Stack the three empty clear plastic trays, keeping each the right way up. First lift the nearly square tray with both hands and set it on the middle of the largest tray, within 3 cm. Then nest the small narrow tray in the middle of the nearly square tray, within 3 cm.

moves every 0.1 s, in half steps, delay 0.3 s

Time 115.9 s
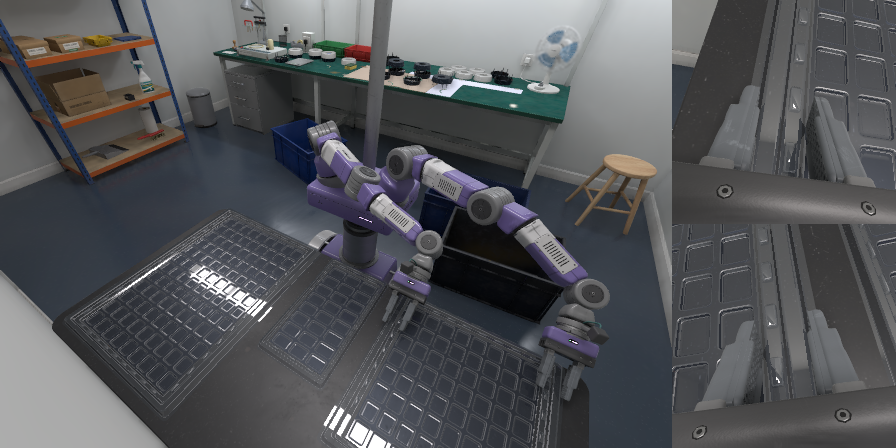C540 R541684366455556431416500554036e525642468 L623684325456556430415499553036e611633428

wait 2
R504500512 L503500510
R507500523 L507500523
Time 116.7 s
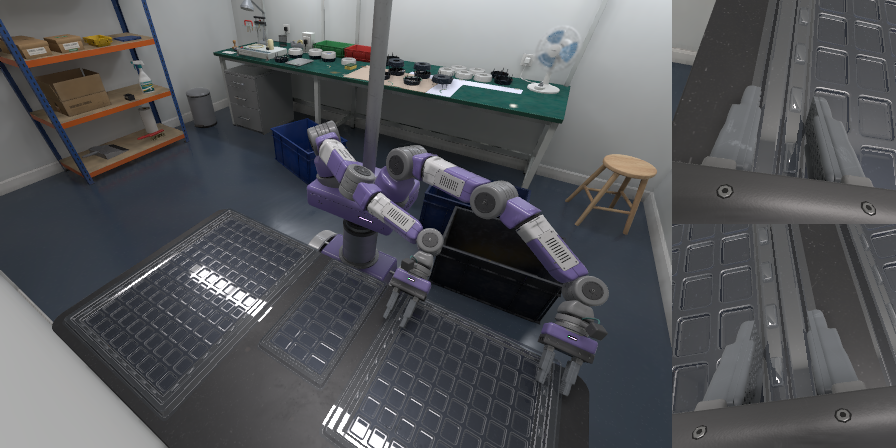C540 R542684371455556430416500554036e518638465 L624684330456556430415500553036e614626431

R509500539 L511500541
R508500527 L508500529
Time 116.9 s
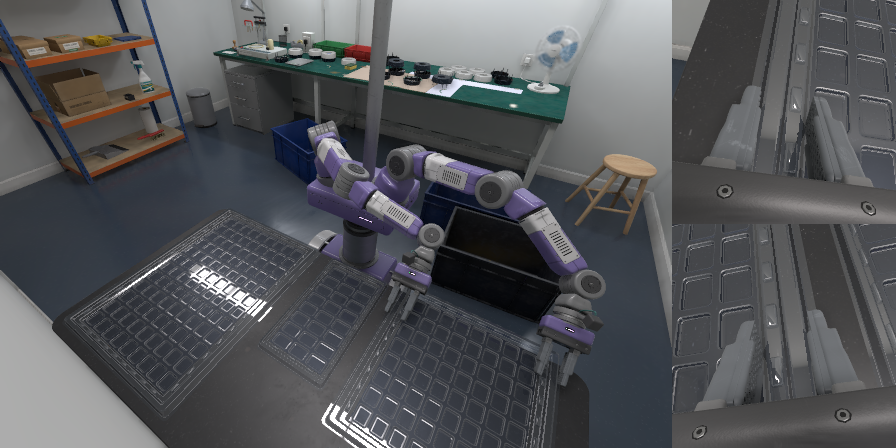C540 R544684376455556430416500554036e514636464 L626684335456556430415500553036e616620434

R504500514
R501500504 L501500504
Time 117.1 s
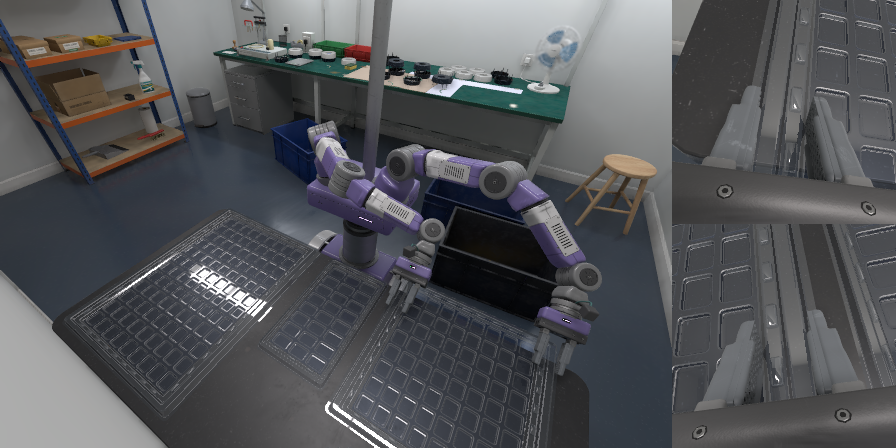C540 R545684381455556430416500554036e511634463 L627684340456556430415500553036e618616437

hold
hold
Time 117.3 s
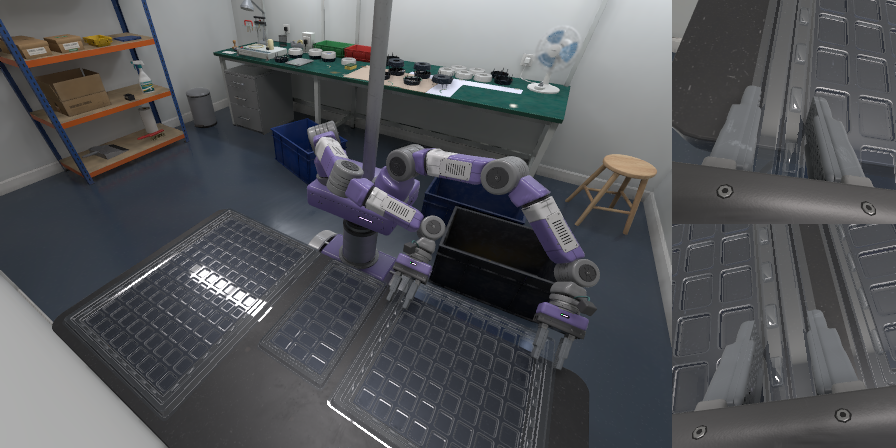C540 R546684383455556430416500554036e511634463 L628684342456556430415500553036e619615438

hold
hold
R500500500500500500514 L500500500500502500514
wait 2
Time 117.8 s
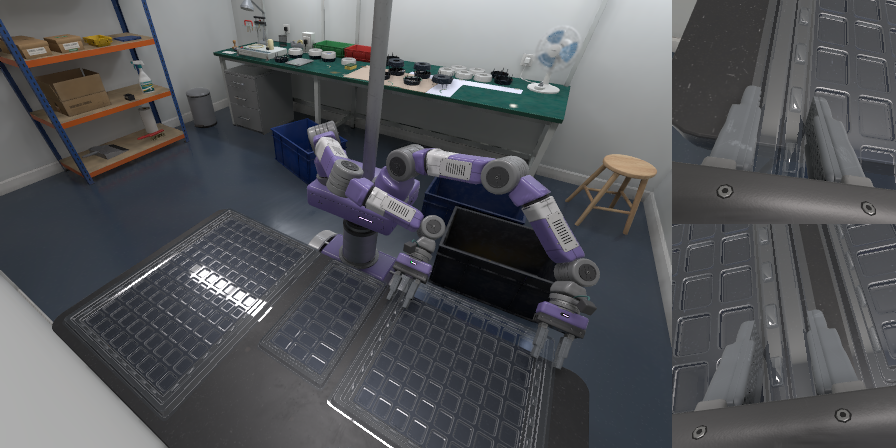C540 R546684383455556430416500554036e511634463 L628684342456556430415500553036e619614438

hold
hold
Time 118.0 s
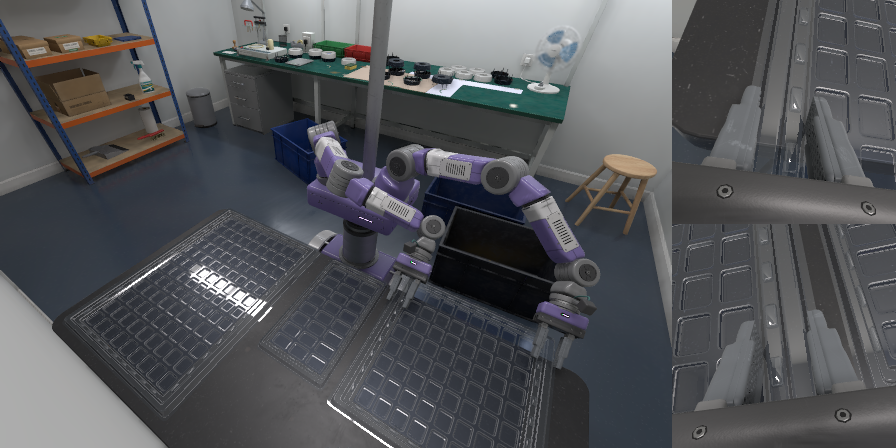C540 R546684383455556430416500554036e511634463 L628684342456556430416500554036e619615438

hold
R500492500 L500492500
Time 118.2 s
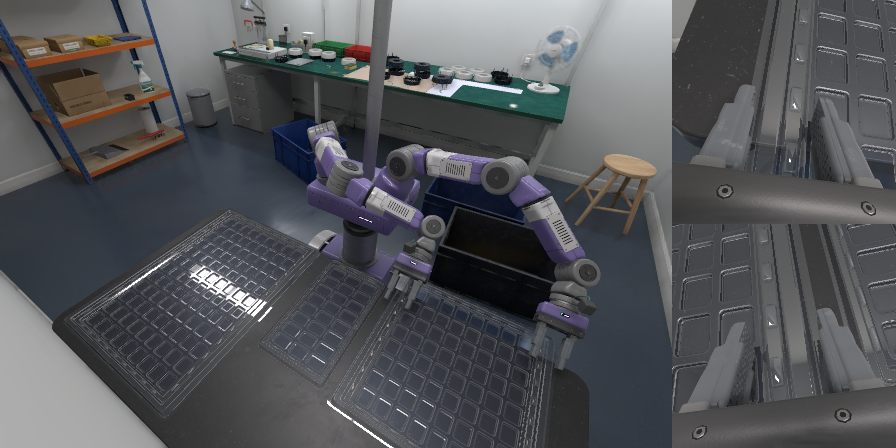C540 R546684383455556430416500554050e511634463 L628684342455556430416500554050e619615438

R500480500 L500478500
R492468489 L492466489
R479460466 L478460469
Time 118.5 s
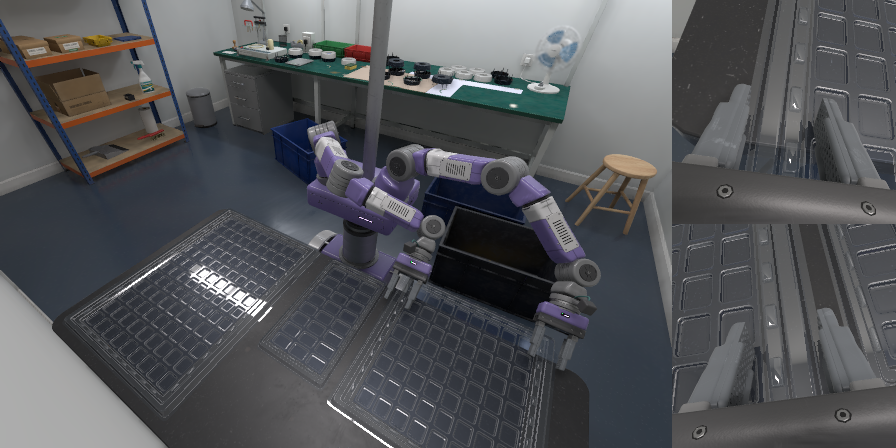C540 R546684383455556430416500554050e511633463 L628684342455556431416500554050e619614438

R467464448 L465464448
R459478437 L459478437
